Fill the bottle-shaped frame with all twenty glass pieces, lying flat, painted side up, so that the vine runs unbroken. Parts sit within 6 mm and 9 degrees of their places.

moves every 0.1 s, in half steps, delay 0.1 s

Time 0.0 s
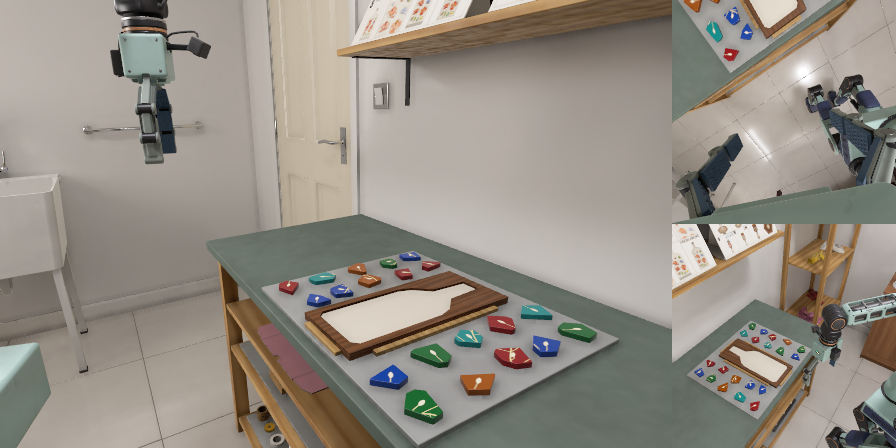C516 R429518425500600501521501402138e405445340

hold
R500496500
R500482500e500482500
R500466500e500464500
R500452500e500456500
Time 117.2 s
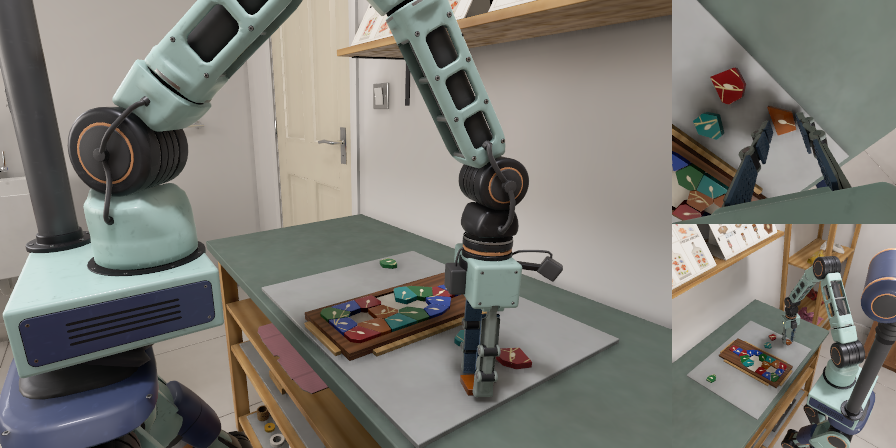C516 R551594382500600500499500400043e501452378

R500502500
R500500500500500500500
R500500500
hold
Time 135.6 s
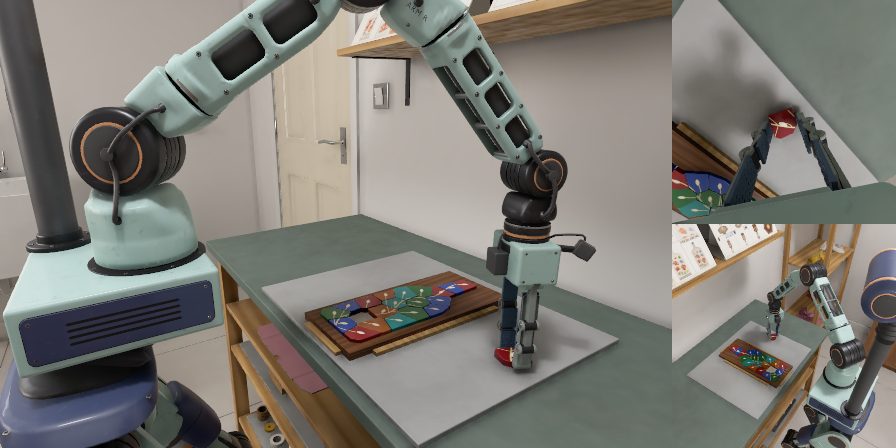C516 R571593398501600500502500400043e509461388

R469480518500516500500
R441486534500532500500
R417486547500548500500
R403488554499554502500
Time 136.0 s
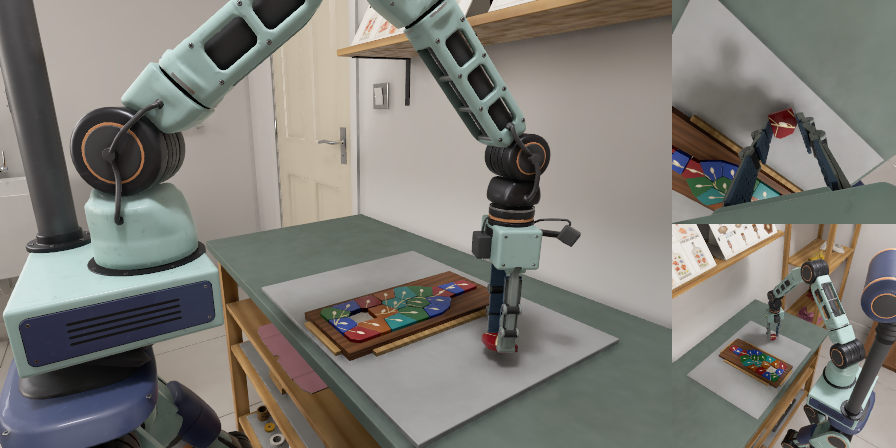C516 R564588402501600500488500401043e504454391

R403492554500554503500
R405494555500556503500
R403496554499556502500
R403498554500556500500
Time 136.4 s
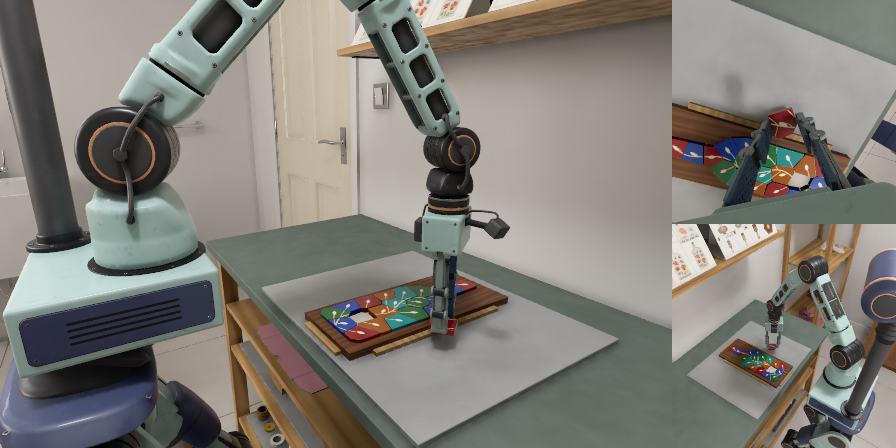C516 R543586414501600500449501414043e493445403

R403500554502554501500
R406502554502554501500
R410506552499552502500
R432510539499540502500
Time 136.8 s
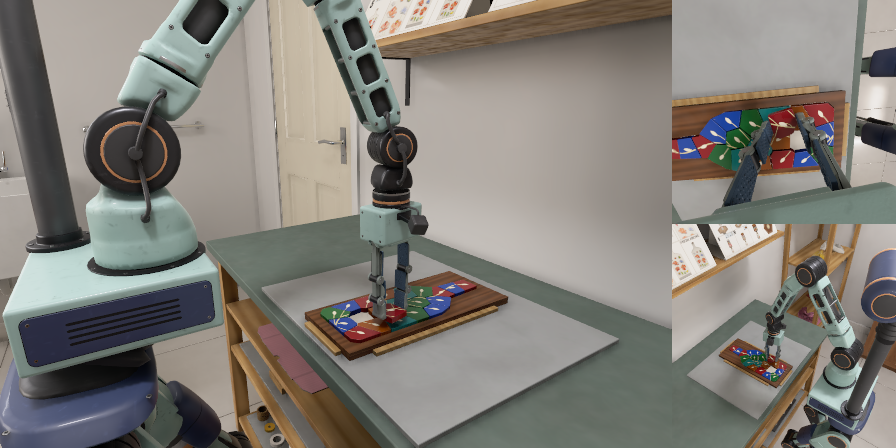C516 R522586426501600501418501442043e482439413

R459510523500524500500
R481506510502512501500
hold
hold
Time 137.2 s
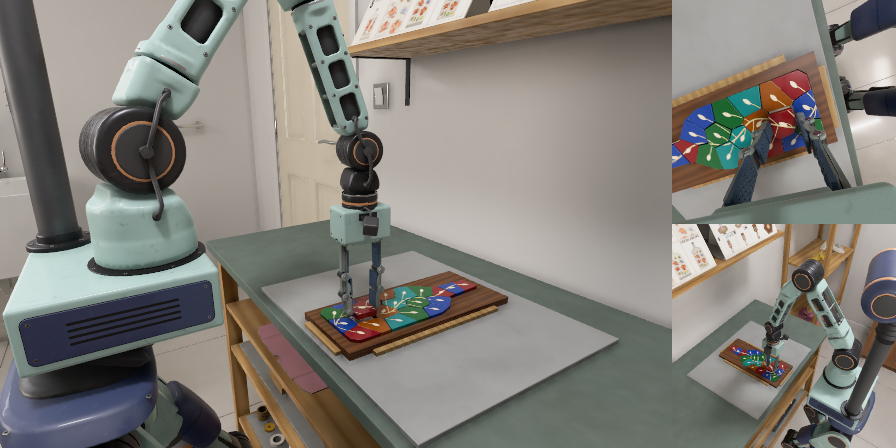C516 R512588432501600500408501461043e477438420

hold
R501506498
R501510498500502500500
R502512501
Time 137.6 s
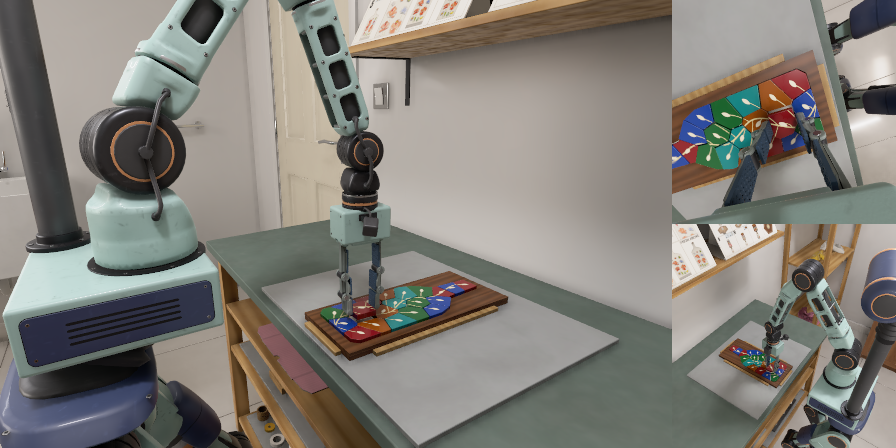C516 R512589432500600500408501461043e477439420

R502510501
R500506500
R500502500500500500510
R498500499500500500507
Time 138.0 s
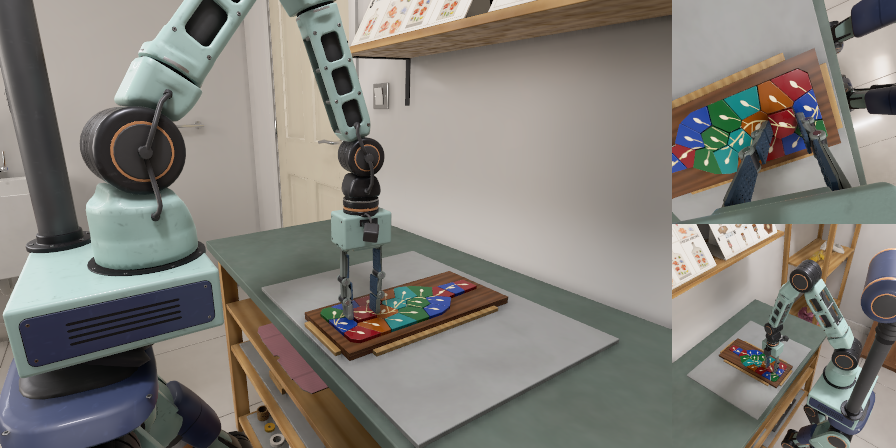C516 R512591432500600500408501462043e479440420

R500500500
hold
hold
R500488500
